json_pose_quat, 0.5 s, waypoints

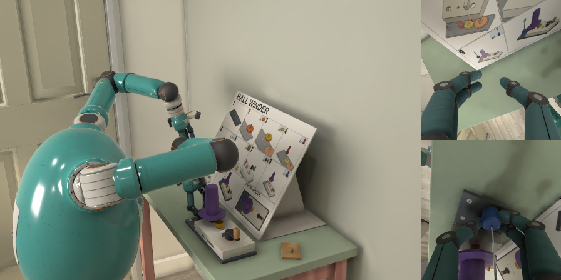R 361 23 932, 22 -19 -96, 79 61 6, 21, tips 0 -20 145, 12 20 146, -12 15 146. L 393 299 1069, 31 5 -95, -38 -91 -17, 31, tips 0 25 146, 12 -23 147, -12 -23 147. Base. Camera -35 -1433 1722, 27 90 -33, 96 -29 -3
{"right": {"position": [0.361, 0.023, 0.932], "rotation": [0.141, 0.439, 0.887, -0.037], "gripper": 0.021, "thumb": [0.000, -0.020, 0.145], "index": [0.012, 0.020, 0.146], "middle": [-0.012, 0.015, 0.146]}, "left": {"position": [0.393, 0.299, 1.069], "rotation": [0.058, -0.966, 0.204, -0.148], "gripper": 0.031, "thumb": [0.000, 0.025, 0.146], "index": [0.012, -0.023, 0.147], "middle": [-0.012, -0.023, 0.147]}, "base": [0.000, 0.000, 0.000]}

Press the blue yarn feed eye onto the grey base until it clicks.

{"right": {"position": [0.361, 0.023, 0.920], "rotation": [0.142, 0.439, 0.886, -0.038], "gripper": 0.005, "thumb": [0.000, 0.010, 0.131], "index": [0.012, -0.006, 0.135], "middle": [-0.012, -0.008, 0.135]}, "left": {"gripper": 0.030, "thumb": [0.000, 0.024, 0.146], "index": [0.012, -0.024, 0.147], "middle": [-0.012, -0.024, 0.146]}}
